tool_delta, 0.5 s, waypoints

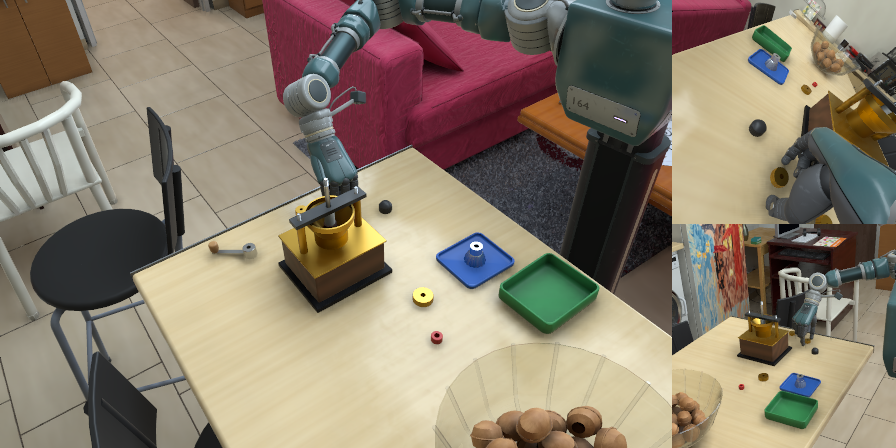R -36 781 926, 1 100 0, 44 0 -90, 27, tips 15 18 125, 15 77 126, 6 43 74, -10 40 66, -22 39 59. Camera 796, -5 67 74, 100 7 0

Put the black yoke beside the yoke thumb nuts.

R498505451500502499488t501510498i501490498m500500498r500500498l501500499
